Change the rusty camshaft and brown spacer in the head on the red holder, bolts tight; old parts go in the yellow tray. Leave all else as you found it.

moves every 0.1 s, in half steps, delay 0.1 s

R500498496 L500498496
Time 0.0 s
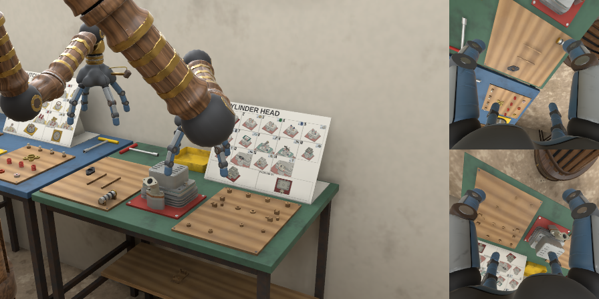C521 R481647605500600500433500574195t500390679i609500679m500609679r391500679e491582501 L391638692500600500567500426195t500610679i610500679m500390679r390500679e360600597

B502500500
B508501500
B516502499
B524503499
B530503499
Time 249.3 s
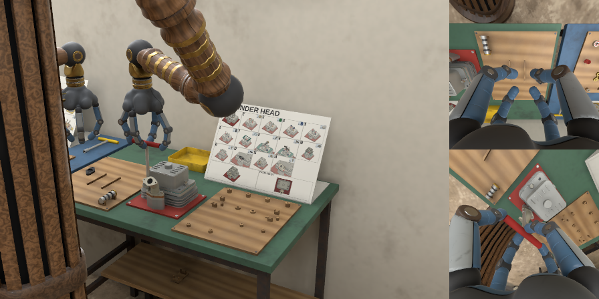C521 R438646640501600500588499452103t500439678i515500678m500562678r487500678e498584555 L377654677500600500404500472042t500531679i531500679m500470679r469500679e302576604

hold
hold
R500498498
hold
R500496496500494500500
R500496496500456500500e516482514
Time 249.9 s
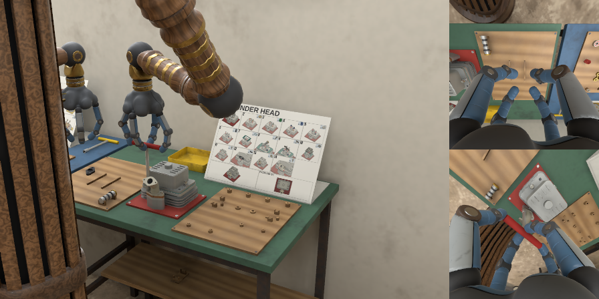C521 R438647640500600500588500452103t500439678i515500678m500562678r487500678e498584555 L377654677500600500404500472042t500531679i531500679m500470679r469500679e302576604

R500498498500414500500
R500498498500396500500e534458529
R500498498500394502500
R500498498500394502500e532454532
R500496496500394500500
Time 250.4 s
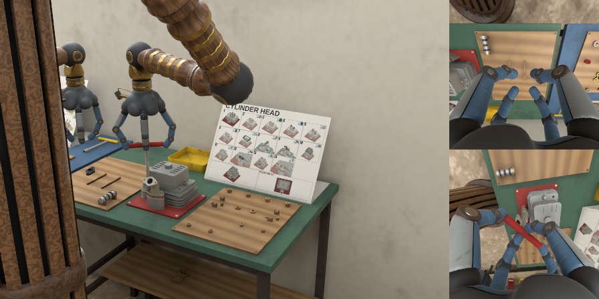C521 R438647640500600500594500534103t500439678i515500678m500562678r487500678e507574561 L377654677500600500404500472042t500531679i531500679m500470679r469500679e302576604

R500496496500396500500e522454532
R498496498498398500500
R498496498498400500500e516454532
R498496496500400502500
R500496496500398502500e514454526
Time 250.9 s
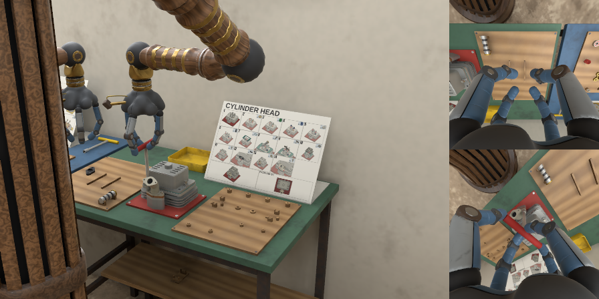C521 R438647640500600500522500597103t500439678i515500678m500562678r487500678e513562569 L377654677500600500404500472042t500531679i531500679m500470679r469500679e302576604

R500496496500398500500
R500496496500400500500e506456528
R500496496500400500500
R500496498500400500500e504460524
R500496496500402500500
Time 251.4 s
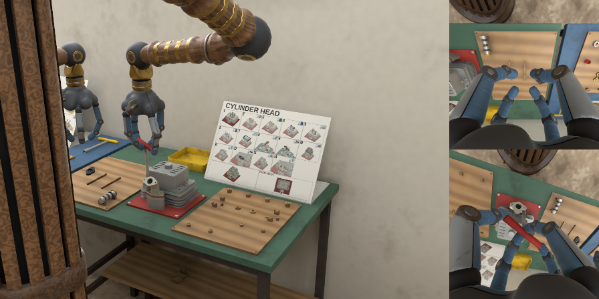C521 R438647639500600500431500573103t500439678i515500678m500561678r487500678e516550575 L377654677500600500404500472042t500531679i531500679m500470679r469500679e302576604

R500496496500404500500e500460522
R500498496500404500500
R500498498500404500500
R500496496500406502500e498466518
R500496496498406502500
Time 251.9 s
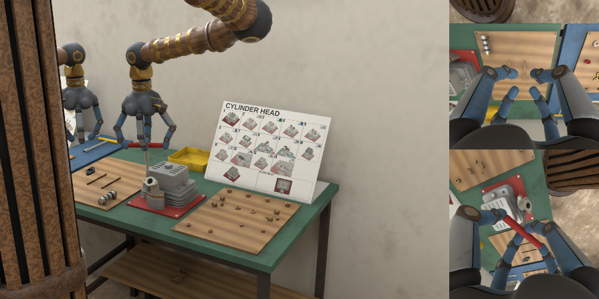C521 R438647639500600500401501488103t500439678i515500678m500561678r487500678e516540581 L377654677500600500404500472042t500531679i531500679m500470679r469500679e302576604

R500496498500404500500
R500496496500404500500e494470516
R502498496500404502500
R500496498500404502500e494472514
R500496496500404500500
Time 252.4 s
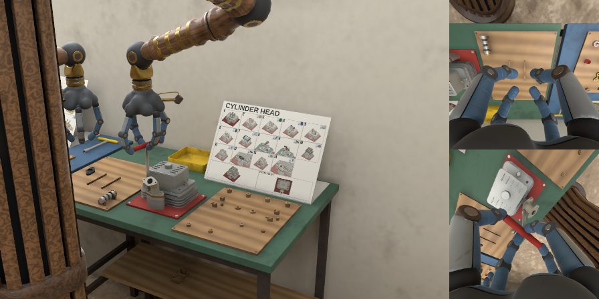C521 R438647640500600500450500413103t500439678i515500678m500561678r487500678e515532585 L377654677500600500404500472042t500531679i531500679m500470679r469500679e302576604

R500498496500404500500e488478514
R502496496500426500500
R502494498500474500500
R500492498500506502500
R500488496t501529491i464499472m501459486
